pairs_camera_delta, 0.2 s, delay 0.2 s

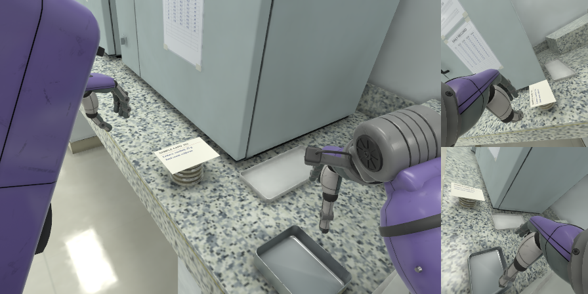R 173 90 514, -8 80 59, 15 -58 80, 96, tips 15 -12 123, 21 106 124, 4 106 125, -13 107 122. L -231 -63 653, 18 66 73, -59 66 -46, 32, tips 15 -22 125, 21 -69 126, 4 -69 125, -12 -69 122. Camera 576, 8 -80 -59

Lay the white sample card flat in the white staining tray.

R: position x=+0 y=+0 z=+0 | L: position x=+11 y=+31 z=+46 rotation rx=+9.6 ry=+14.4 rz=-3.9 grip=-11 thumb thumb_x=+0 thumb_y=-6 thumb_z=-1 index index_x=+0 index_y=+6 index_z=-1 middle middle_x=+0 middle_y=+4 middle_z=+0 ring ring_x=+0 ring_y=+4 ring_z=+0
